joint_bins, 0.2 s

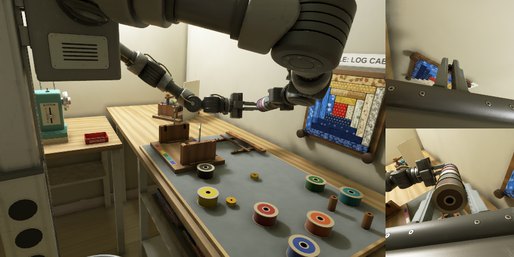R joints 75 50 -100 86 -2 20 -106, 671 -209 1052, 48 81 -32, 86 -51 0, 56. L joints 57 3 -100 45 34 -10 5, 776 -30 982, 87 -50 0, 17 29 94, 8. Torso joints 829. Base. Camera -32 -771 1206, 51 80 -31, 85 -52 4

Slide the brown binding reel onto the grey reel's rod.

126 118 129 120 128 126 128 107 128 128 128 128 128 128 128 0 128 128 128 128
